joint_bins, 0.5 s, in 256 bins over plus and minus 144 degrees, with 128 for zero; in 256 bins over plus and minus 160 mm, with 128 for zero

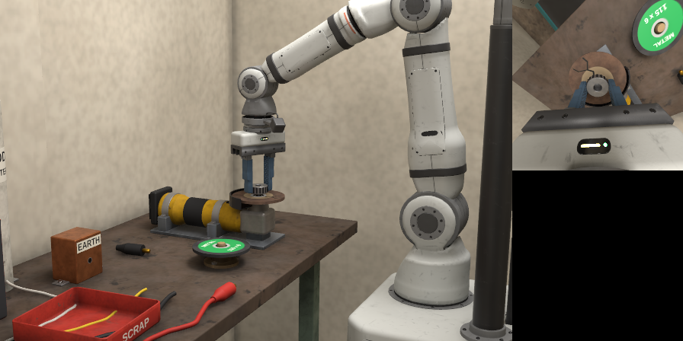R joints -1 1 120 0 59 -149, 443 8 965, 0 0 -100, 50 87 0, 39. Torso joints 374. Camera -270 1374 1313, 46 -87 -20, -89 -47 0

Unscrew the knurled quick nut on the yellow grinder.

128 128 128 128 128 128 125 128
